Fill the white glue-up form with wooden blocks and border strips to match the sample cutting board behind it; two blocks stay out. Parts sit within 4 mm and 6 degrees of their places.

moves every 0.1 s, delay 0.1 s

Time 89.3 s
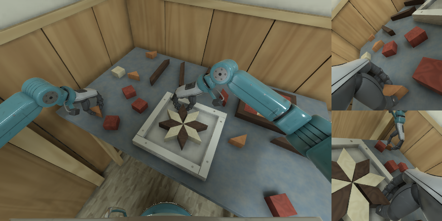C553 R522620342500600500404500528022t515528625i521565625m504565626e593580286 L428624343500600500463500407025t516474624i521436625m504432625e385580258

R501500496
R501500497
hold
hold
hold
Rt500495500i500505500m500505500 L500490500
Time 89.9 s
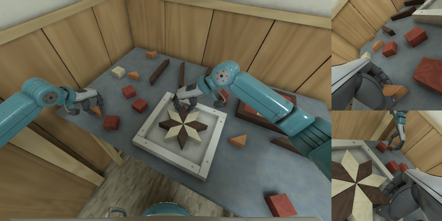C553 R522620340500600500404500528022t515528625i521565625m504565626e595581285 L428624343500600500463500407025t516474624i521436625m504432625e385580258

Rt500490500i500511500m500510500 L501479500
R500500502t500485500i500516500m500515500 L503468499
R500500504t500483500i500517500m500517500 L508464496
R500500504t500484500i500514500m500515500 L522468488
R500499503 L536477481500501500500
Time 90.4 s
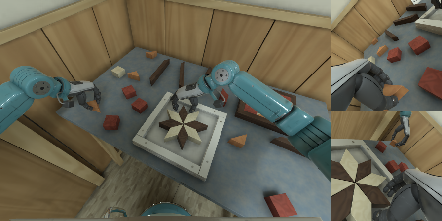C553 R522620341500600500404500528046t515517625i521578626m504577626e594581286 L429614343500600500464500407025t516474624i521436625m504432625e384576259

R500490498 L544488477500502500500
R502481493e509491502 L546495476500502500500
R514477488500504500500 L547499475499502500500
R529478484500508500500 L547500475499502500500
R540485479500511500500 L548500475500502500500
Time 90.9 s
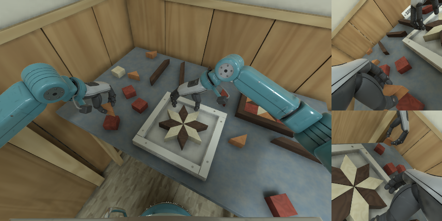C553 R524613339500600500405500530071t515503625i521589626m504590626e599577285 L452606331499600500461500408025t516474624i521436625m504432625e389580264

R546491476499513500500 L548500475500502500500
R548496475499514500500 L547499475500502499500
R548497475499514500500 L547500475500502499500
R548497475499513500500 L547500475499502500500
R548497475500513500500 L547500475499502500500
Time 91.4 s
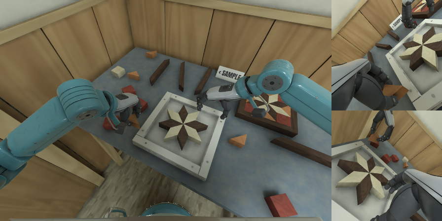C553 R548608327500600500414500552071t515503625i521589626m504590626e620573267 L477606318500600500458500409025t516474624i521436625m504432625e405589272

R544498477500512500500 L547500475500502500500e541509515
R539498480499511500500 L546501475500502500500
R531498485499509500500 L542503478500502500500
R522499489500506500500 L537504481500502500500
R511500494500503500500 L527507486e522500505
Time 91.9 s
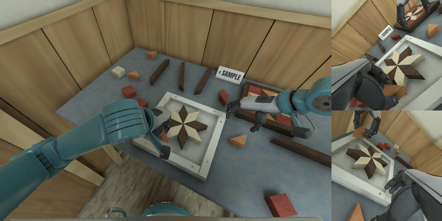C553 R570607315500600500427500569071t515503625i521589626m504590626e635556246 L501607305500600500455500411025t516474624i521436625m504432625e427595279

R504500498 L518509490e509495507
L509507495e502496505
hold
hold
hold
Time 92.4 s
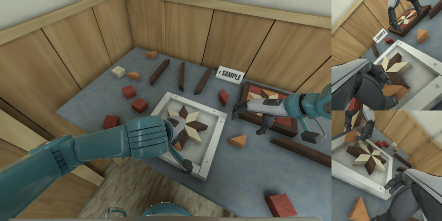C553 R573607314500600500429500570071t515503625i521589626m504590626e637552243 L510610300500600500454500411025t516474624i521436625m504432625e433594281

L499502499500503500500
L499504498500505500500
L499506498500504500500
L500509499
L500512500
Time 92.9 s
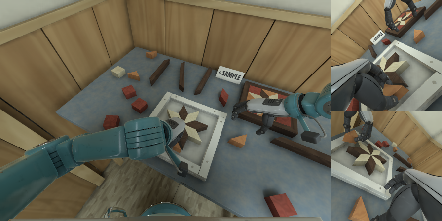C553 R573607314500600500429500570071t515503625i521589626m504590626e637552243 L510612299500600500450500414025t516474624i521436625m504432625e431594281

L500513501
L500512501
L500511500
L500509499
L500506500
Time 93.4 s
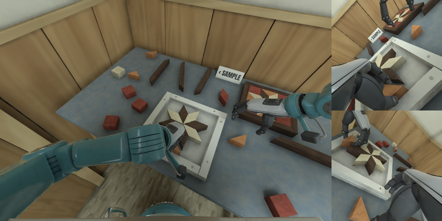C553 R573607314500600500429500570071t515503625i521589626m504590626e637552243 L510618300500600500450500414025t516474624i521436625m504432625e429596278

hold
hold
Lt502491498i499506499m501505499
Lt501497500i500502500m500502500
Lt500501500i500499500m500499500
Lt499501500m500498500
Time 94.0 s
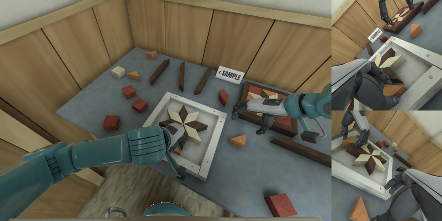C553 R573607314500600500429500570071t515503625i521589626m504590626e637552243 L510619300500600500450500414026t516475624i521436626m504432625e429597277

Lt500501500i500498500m500497500
Lt500502500i500498500m500497500
hold
Lm500498500
Lt500500499m500498500
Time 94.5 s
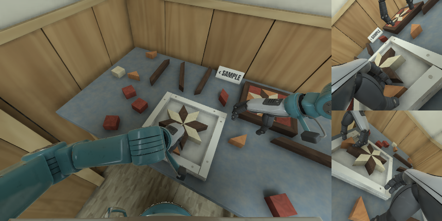C553 R573607314500600500429500570071t515503625i521589626m504590626e637552243 L510619300500600500450500414031t516477625i522433626m504430625e429597277

L499500499t500499500i500499500
L499500498m500498500
L499499498m500498500
L499497498m500499500
L499493499m500501500
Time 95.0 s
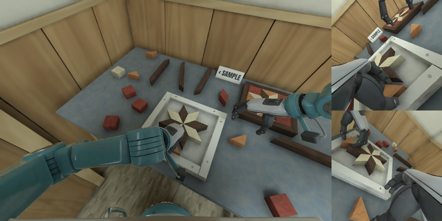C553 R573607314500600500429500570071t515503625i521589626m504590626e637552243 L509619299500600500450500414032t516477625i522432626m504428625e428597277

L500489500m500502500
L500487500
L500488500i500498500
L500493500t499500500
hold
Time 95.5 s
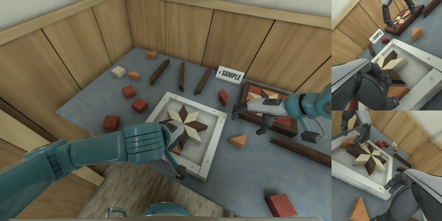C553 R573607314500600500429500570071t515503625i521589626m504590626e637552243 L509614299500600500450500414031t516477625i522432626m504429625e430596279

hold
R490500504 L494495503500499500500t500502500i499497500m500498500
R480500508 L486490507500497500500t500508500i499492500m500492500
R468501512500499500500 L473492513500494500500t500513500i500487500m500487500
R460502515500498500500 L463496518500491500500t500517500i500484500m500484500e469492496
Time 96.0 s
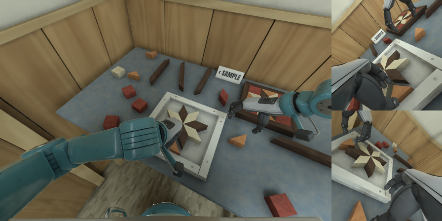C553 R569607315500600500429500570071t515503625i521589626m504590626e635557246 L506611300500600500451500413037t515479625i521427626m504427625e428595280

R453502517500498500500 L456498521500490500500i500488500m500488500
R450501519500498499500 L453499523500489500500
R449501519500498499500 L452500523500489500500
R449501519500498500500 L451500523500489500500
R449502519500497500500 L451500523500488500500
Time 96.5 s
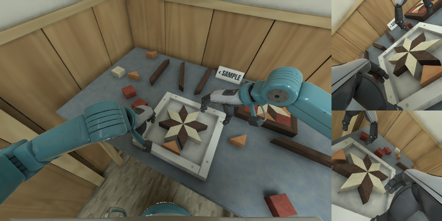C553 R544608325501600500427501568071t515503625i521589626m504590626e619575267 L484610311500600500468500405070t515496625i521411626m504410625e409591275

R449502519 L451501524500488500500
R449501519501498500500 L452502524500489501500
R449501519501498501500 L453504523500489501500e472484485
R449502519501498501500 L457509520500490500500
R449502519501498500500 L464514517500491500500
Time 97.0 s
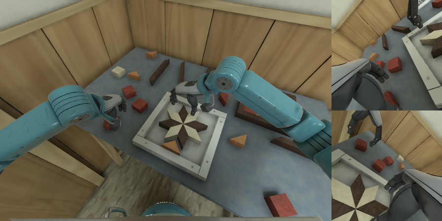C553 R517609335500600499424501565071t515503625i521589626m504590626e595581285 L458611323500600500488500401071t515496625i521411626m504410625e393583266

R449501519501498500500e454493521 L477518511500495500500
R450501519501498501500 L488518506501497500500
R450503520500498501500 L495512502
R451506519500498500500
R455511517501498500500
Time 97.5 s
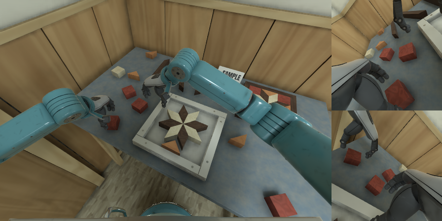C553 R490610345501600499421501562071t515503625i521589626m504590626e569578295 L447618329500600500498500400071t515496625i521411626m504410625e388582260

R463516514501498501500e463490503
R476519510e478491502
R489519506e491494502
R497512503
hold
